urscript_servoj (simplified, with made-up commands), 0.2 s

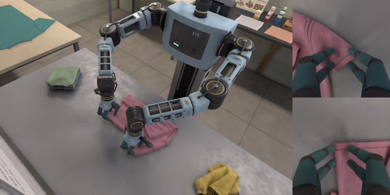R joints 74 26 -87 74 -103 82 49, 539 -124 27, 0 0 -100, -100 0 0, 26, tips 18 -21 131, 19 21 131, -19 21 131, -19 -21 131. L joints 78 10 -92 49 -96 79 40, 588 88 27, 0 0 -100, 100 1 0, 28, tips 19 22 131, 19 -22 131, -19 -22 131, -19 23 131. Torso joints 678. Base. Camera 888 328 787, -56 -38 -74, -64 77 9
right: servoj([1.2891, 0.4537, -1.5235, 1.2940, -1.7954, 1.4276, 0.8488])
right: rq_move(196)
right: set_thumb([0.018, -0.021, 0.131])
right: set_index([0.019, 0.021, 0.131])
right: set_middle([-0.019, 0.021, 0.131])
right: set_ring([-0.019, -0.021, 0.131])
left: servoj([1.3613, 0.1738, -1.6116, 0.8497, -1.6814, 1.3735, 0.6998])
left: rq_move(191)
left: set_thumb([0.019, 0.022, 0.131])
left: set_index([0.019, -0.022, 0.131])
left: set_middle([-0.019, -0.022, 0.131])
left: set_ring([-0.019, 0.023, 0.131])
set_torso([0.678])
set_base([0.000, 0.000, 0.0000])

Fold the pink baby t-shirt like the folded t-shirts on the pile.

right: servoj([1.2814, 0.4475, -1.5268, 1.2804, -1.8005, 1.4158, 0.8432])
left: servoj([1.3517, 0.1725, -1.6147, 0.8456, -1.6851, 1.3631, 0.6987])
left: rq_move(190)
left: set_ring([-0.019, 0.023, 0.132])
set_base([0.000, 0.000, 0.0001])
